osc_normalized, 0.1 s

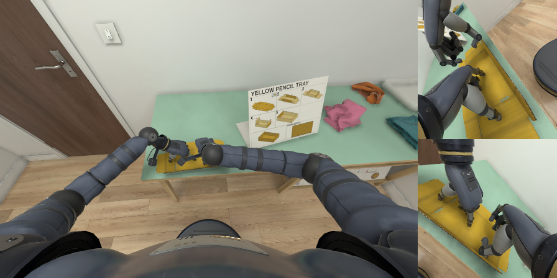R 456 33 69, 5 1 -100, 95 30 5, 28, tips 16 17 106, 16 77 108, 6 44 74, -10 40 66, -21 39 60. L 457 129 11, 1 1 -100, -9 100 1, 73, tips 15 12 123, 15 -107 123, 6 -43 75, -10 -40 66, -22 -39 60. Base. Head 0 55. Camera 119 0 674, 58 0 -82, 0 -100 0

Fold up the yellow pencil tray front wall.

[0.124, 0.010, -0.006, -0.017, 0.040, 0.034, 0.41, 0.000, 0.000, 0.000, 0.000, 0.000, 0.000, 0.000, 0.000, 0.000, 0.000, 0.000, 0.000, 0.000, 0.000, 0.000, 0.000, 0.000, 0.000, 0.000, 0.000, 0.000, -0.17, 0.000, 0.000, 0.000, 0.000, 0.000, 0.000, 0.000, 0.000, 0.000, 0.000, 0.000, 0.000, 0.000, 0.000, 0.000, 0.000, 0.000, 0.000, 0.000, 0.000]
